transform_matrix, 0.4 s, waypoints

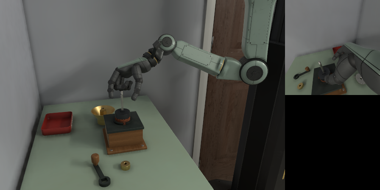R 540 -51 163, 36 56 -75, 85 -53 1, 45, tips 19 12 148, 20 99 150, 8 53 89, -13 49 79. Camera 704 761 504, -26 -89 -38, -96 28 0
matrix: 0.391 0.848 0.357 0.540 0.634 -0.530 0.563 -0.051 0.667 0.007 -0.745 0.163; gripper: 0.045; thumb: 0.019 0.012 0.148; index: 0.020 0.099 0.150; middle: 0.008 0.053 0.089; ring: -0.013 0.049 0.079

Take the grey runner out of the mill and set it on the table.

matrix: 0.328 0.897 0.298 0.547 0.663 -0.443 0.604 -0.022 0.674 0.000 -0.739 0.131; gripper: 0.041; thumb: 0.019 0.015 0.148; index: 0.020 0.097 0.150
